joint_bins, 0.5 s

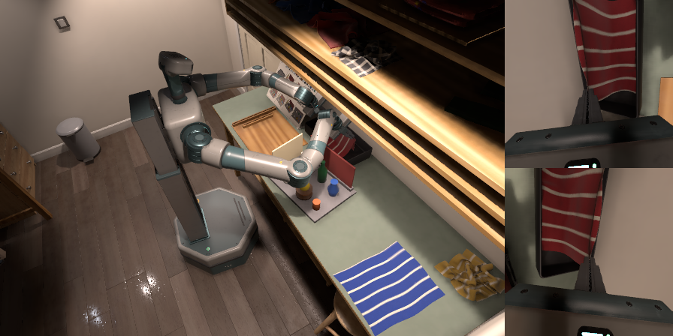R joints 78 39 -77 89 54 -66 -45, 828 -229 159, 62 9 -78, 77 11 63, 2. L joints 81 7 -81 79 41 -87 -12, 800 -26 159, 62 9 -78, -77 -11 -63, 2. Torso joints 649. Base. Camera 94 -1236 1318, 13 65 -75, 94 -31 -11

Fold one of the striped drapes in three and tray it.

128 103 127 73 149 130 96 0 124 114 134 73 145 149 94 0 128 128 128 128
